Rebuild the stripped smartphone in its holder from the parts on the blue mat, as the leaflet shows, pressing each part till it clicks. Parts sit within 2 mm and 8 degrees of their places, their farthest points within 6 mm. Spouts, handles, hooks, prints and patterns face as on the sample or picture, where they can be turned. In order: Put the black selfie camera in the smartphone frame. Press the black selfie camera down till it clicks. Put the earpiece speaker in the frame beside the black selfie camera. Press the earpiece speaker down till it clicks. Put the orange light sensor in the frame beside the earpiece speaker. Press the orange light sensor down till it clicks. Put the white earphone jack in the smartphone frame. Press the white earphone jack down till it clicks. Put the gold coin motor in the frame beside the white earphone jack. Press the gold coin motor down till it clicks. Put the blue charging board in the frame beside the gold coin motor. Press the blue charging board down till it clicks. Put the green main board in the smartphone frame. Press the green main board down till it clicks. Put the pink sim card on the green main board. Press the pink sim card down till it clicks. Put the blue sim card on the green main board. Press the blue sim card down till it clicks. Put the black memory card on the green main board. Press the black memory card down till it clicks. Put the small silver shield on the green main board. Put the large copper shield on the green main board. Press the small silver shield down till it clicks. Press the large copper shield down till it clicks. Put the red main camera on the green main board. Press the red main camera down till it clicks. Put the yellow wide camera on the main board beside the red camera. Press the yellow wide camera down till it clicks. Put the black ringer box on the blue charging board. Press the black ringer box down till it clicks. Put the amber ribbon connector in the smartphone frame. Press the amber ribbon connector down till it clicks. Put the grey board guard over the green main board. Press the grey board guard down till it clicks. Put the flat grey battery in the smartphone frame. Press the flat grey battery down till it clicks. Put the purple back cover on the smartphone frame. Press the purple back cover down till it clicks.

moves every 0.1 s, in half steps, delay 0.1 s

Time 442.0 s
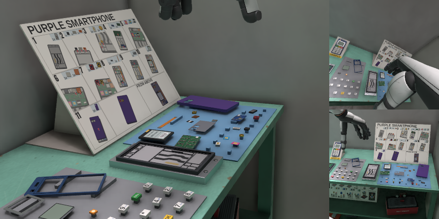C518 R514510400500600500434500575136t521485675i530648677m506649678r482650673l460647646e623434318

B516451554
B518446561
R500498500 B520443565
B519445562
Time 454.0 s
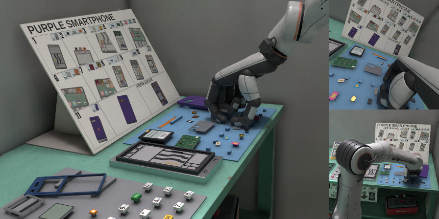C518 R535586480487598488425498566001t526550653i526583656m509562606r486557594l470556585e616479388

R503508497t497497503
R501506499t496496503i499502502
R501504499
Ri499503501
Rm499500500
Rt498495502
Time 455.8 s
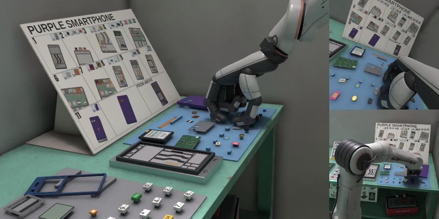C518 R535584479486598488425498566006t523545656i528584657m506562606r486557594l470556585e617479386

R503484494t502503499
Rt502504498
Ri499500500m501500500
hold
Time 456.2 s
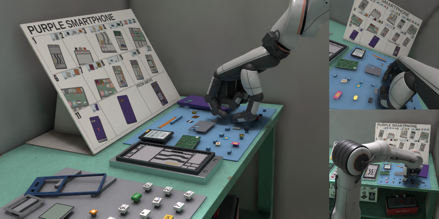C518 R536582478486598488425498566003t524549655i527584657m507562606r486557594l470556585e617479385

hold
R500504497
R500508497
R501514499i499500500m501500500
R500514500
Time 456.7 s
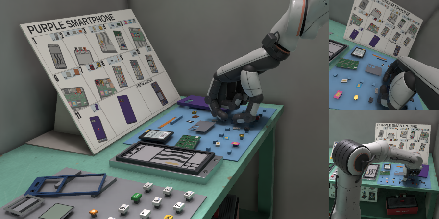C518 R536583478486598488425498566003t524549655i527584657m507562606r486557594l470556585e617479386

R500510500
Ri499500500m501500500
hold
hold
R501500499
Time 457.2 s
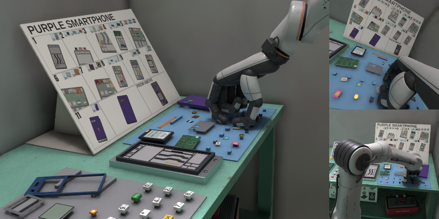C518 R536585478486598488425498566002t525549654i525584657m509561605r486557594l470556585e617479386

R501502499
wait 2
R501494499t499499501
R501484499
R504462496
R510444487
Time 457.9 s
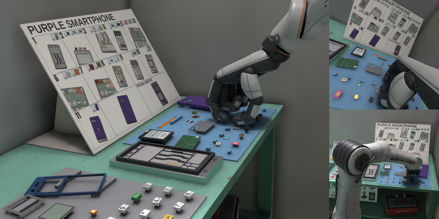C518 R536582478486598488425498566003t524549655i525585657m509562605r486557594l470556585e618479384

R525448468
R538468453
R538488453
R532500461
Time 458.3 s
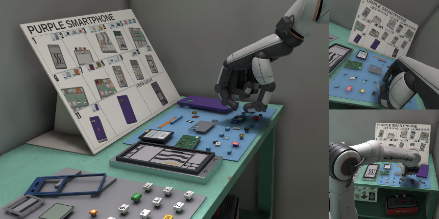C518 R542574471486598489425497566003t524549655i525585657m509561605r486557594l470556585e623477376

R522508474
R512510486
R503506494
hold
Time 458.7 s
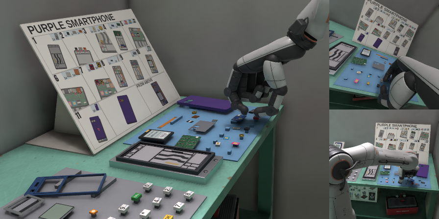C518 R546576466486598488425497566003t524549655i525585657m509561605r486557594l470556585e626477369

R501500499
hold
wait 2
R494506497
R487514493
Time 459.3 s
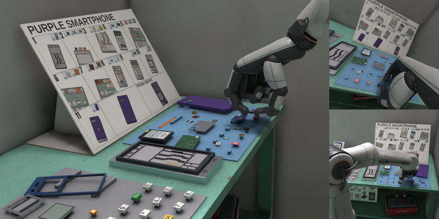C518 R546576466486598488425498566003t524549655i525585657m509561605r486557594l470556585e626477370

R486522491500498500500
R490524496
R494522497
R499516499
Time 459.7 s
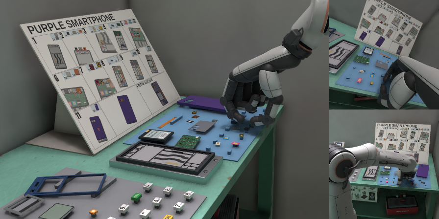C518 R543581465487598488424498565003t524549655i525585657m509561605r486557594l470556585e625477372

R501512499
R501510499
hold
hold
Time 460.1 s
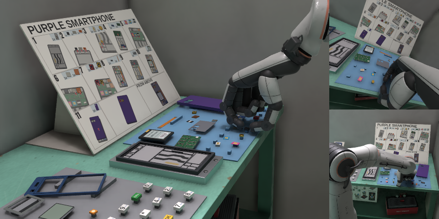C518 R543584464486598488424498565003t524549655i525585657m509561605r486557594l470556585e624477373

R501498501
Rt500506500i500494500
hold
hold
Rt501504499i501494499
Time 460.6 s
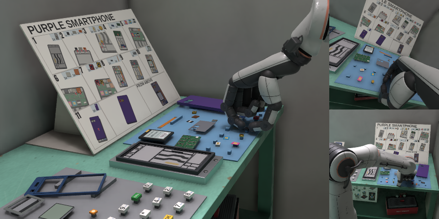C518 R543584465486598488424498565000t524553655i526580657m509561605r486557594l470556585e624477373

Rt501500498i501497498m500500499r500500499l501500499
Rt501501498i501497498m500500496r500500496l501500496
Rm500499495
Rt500503499i500498499m500500495r500500496l500500496
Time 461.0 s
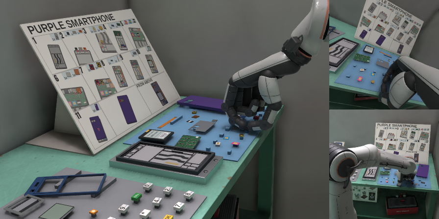C518 R543583465486598488424498565000t525553654i526578656m509561604r486557593l470556583e624477373

Ri500498500m500500496r500500496l500501497
Rm500501496r500501496l500501497
hold
R500496500
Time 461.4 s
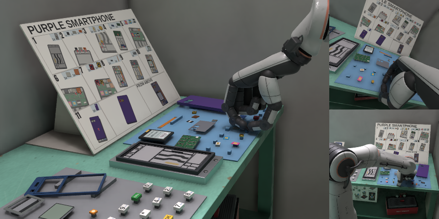C518 R543583465486598488424498565000t524553655i526577656m509562597r486557587l470557578e624477373

R500490500m500501499r499502498l500501499
R494476497
R487458493500498500500
R466454482
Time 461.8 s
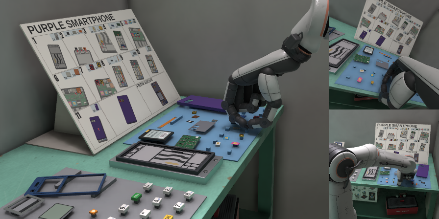C518 R542581464486598488425498566000t524553655i526577657m509563596r486559585l469558577e625477372

R437462469500496500500
R419476459499494499500
R412488454500494500500
R411496453499494501500
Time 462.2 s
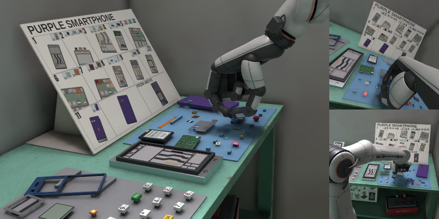C518 R530573458488598487423498563000t524553655i526577657m509563596r486559585l469558577e625477371

R411500453500494503500
R408498453500494503500
R411500453500494503500
R412500454500494503500
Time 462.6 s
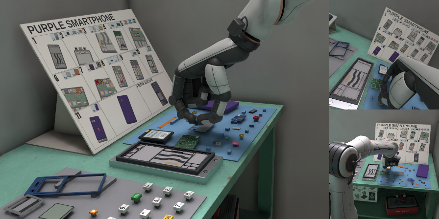C518 R510573448488598487420499560000t524553655i526577657m509563596r486559585l469558577e619477375

R411500453500494503500
R415500454500494503500
R420504457500494503500
R432510463
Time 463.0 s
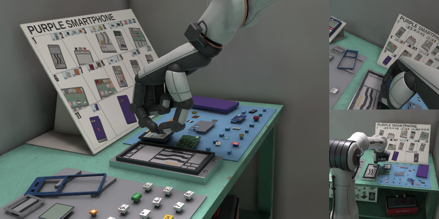C518 R491573438489598486417499556000t524553655i526577657m509563596r486559585l469558577e610479379

R448518472500498503500
R466520482500498503500
R483518491
R496510498
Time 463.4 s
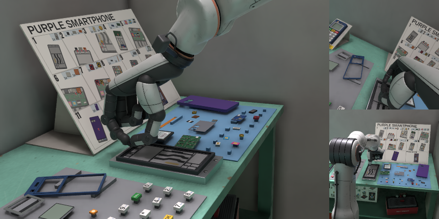C518 R478577431489598486416498554000t524553655i526577657m509563596r486559585l469558577e602481382

hold
hold
hold
R503498500
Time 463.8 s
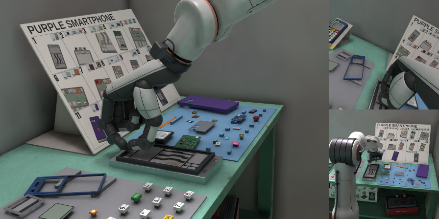C518 R477578431489598486416498554000t524553655i526577657m509563596r486559585l469558577e602481382

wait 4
R503498500
hold
hold
R503502503
R501508507
R503512506
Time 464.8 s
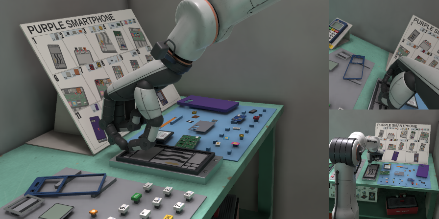C518 R478579432488598486416498554000t524553655i526577657m509563596r486559585l469558577e602481382

R501510501
R503504500
Rt502504498
hold
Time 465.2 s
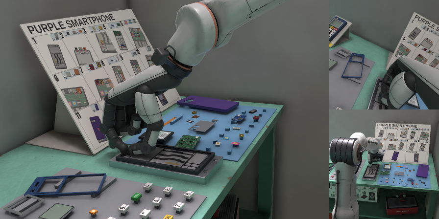C518 R478581432488598486416498554000t524553655i526577657m509563596r486559585l469558577e601482383

R501498499t501503499i500499500
Rt500501500i500499500
Rt499499500i500501500
Rt500498500
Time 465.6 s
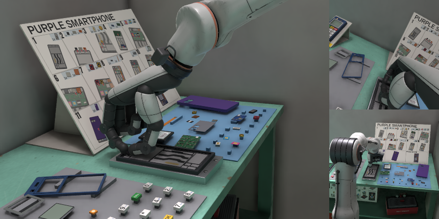C518 R478581432488598486416498554000t524553655i526577657m509563596r486559585l469558577e601482382

Rt500498500i500503500
Rt500497500i499505500m500500501r500500501l500500501
Rm500500503r500498504l500500502
Ri499503500r500498506
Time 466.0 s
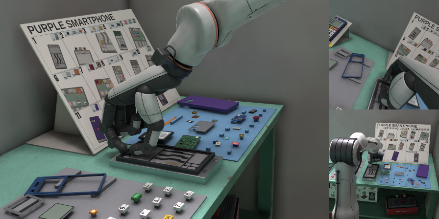C518 R478581432488598486416498554001t524550655i526582657m509563597r486559586l469558578e601482382

Rm499501505r500499506l500500502
Rm499500503r500500503l500500502
Rm500500503r500500502l500500502
Rm500500503l501500502
Rr500500501
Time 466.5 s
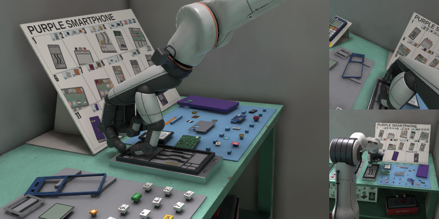C518 R478581432488598486416498554003t524549655i525584657m509563602r486557592l469558581e601482382

Rm500500502l501499501
R503492500m500499502
R503486500t500503500i500497500m500499502r500500501l501498503
R504478504t501505500i501495500
R507476507i501495500r500500501
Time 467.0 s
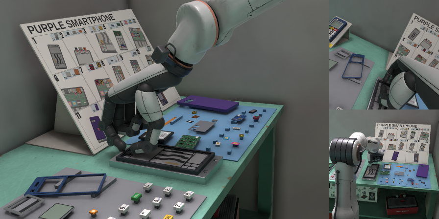C518 R478579432488598486416498554000t524551655i525583657m509561605r486557593l470556583e602481382

R510480510t500504500i501495500
R511488512t500504500i501495500
R508494509i500495500
Rt500504500
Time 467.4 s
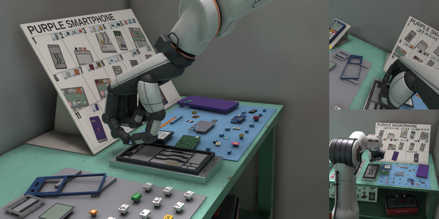C518 R479576434488598486416498554000t524555655i527577657m509561605r486557594l470556585e603481382

Rt500503498i500497498r500500499
Rt501510494i502490494m500500497r500500497l500500497
Rt501506496i502493496m500500495r500500496l501501496
Rt500501499i500497499r500500496
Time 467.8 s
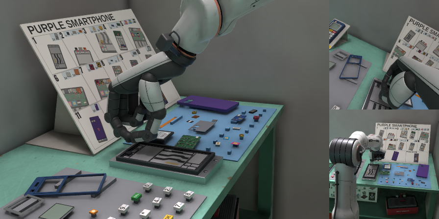C518 R480576435488598486416498554000t525558654i527574656m509561602r486557591l470556582e603481382

Ri500498499m500500495r500500496l501501496
Ri500499499m500500496r500500496
Rt500501499m500501496r500501496l500501497
R504490499m500501498
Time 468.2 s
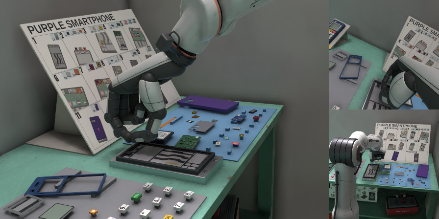C518 R480576435488598486416498554000t524557654i527575656m509562597r486557587l470557578e603481382

R509480495503500497500r500502499
R523472481506500492500
R538474467509500486500m500500501
R543480461510498485500l500499501
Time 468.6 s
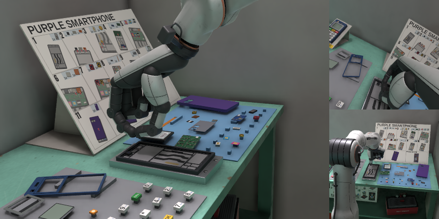C518 R485571431494599490416500554000t524557654i527575656m509563596r486559586l470558577e608479379

R545488460512498483500
R539494466509500486500
R532496472507500490500l501500500
R523498484504500493500
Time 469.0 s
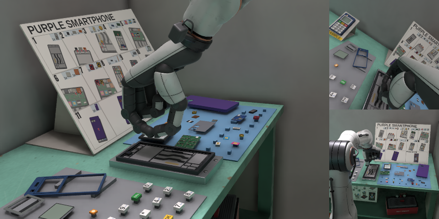C518 R492569425502600497416503554000t524557654i527575656m509562597r486559586l469557578e613478375

R514500489
R507500496
hold
hold
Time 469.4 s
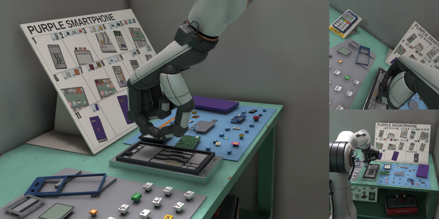C518 R495569423504600498416505554000t524557654i527575656m509562597r486559586l470557578e616478373

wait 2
Rt500498503i499503505m500500501r500500501
Rt501473520i495528520m500500503r500500503l500500502
Rt491443523i494561522m500498506r500498507l500499506
Rt493435515i495565512m500498506
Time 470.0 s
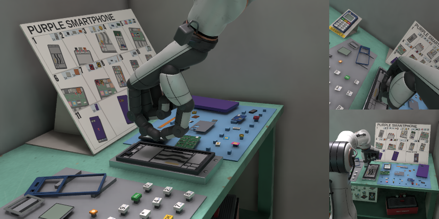C518 R495569423504600498416505554000t524551661i525582665m509562598r486559587l470557578e616478373

Rt501457503i500544499m499500506l501499504
Rt504479497r500500502
Rt503493498
hold
